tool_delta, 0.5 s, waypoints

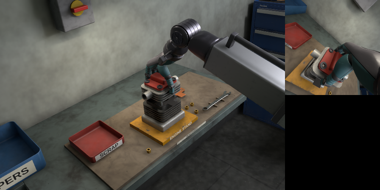R 5 480 838, 0 100 0, -69 0 72, 93, tips 16 -10 122, 21 103 119, 4 101 123, -12 102 120, -28 95 102. Base. Camera 658, -6 52 85, 99 11 0

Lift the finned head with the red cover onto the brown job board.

R500500470500500500489t499544498i499475505m500485501r500496501l500500500 B500500500
